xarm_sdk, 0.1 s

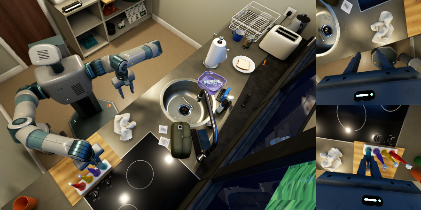R 703 -13 1097, 0 0 -100, 25 -97 0, 14. L 408 310 1118, 9 1 -100, 8 -100 0, 60. Base. Camera 996 142 2065, -39 27 -88, 51 86 4
right.set_servo_cartesian([703.4, -13.3, 1097.3, 179.9, 0.2, 14.7])
right.set_gripper_position(91)
left.set_servo_cartesian([407.6, 310.3, 1117.7, -179.8, -5.1, 4.8])
left.set_gripper_position(397)
base.move(0.0, 0.0, 0.0)

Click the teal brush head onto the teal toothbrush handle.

right.set_servo_cartesian([703.5, -13.5, 1093.5, 180.0, 0.2, 14.7])
right.set_gripper_position(0)
left.set_servo_cartesian([407.6, 310.6, 1117.7, -179.8, -5.1, 4.9])
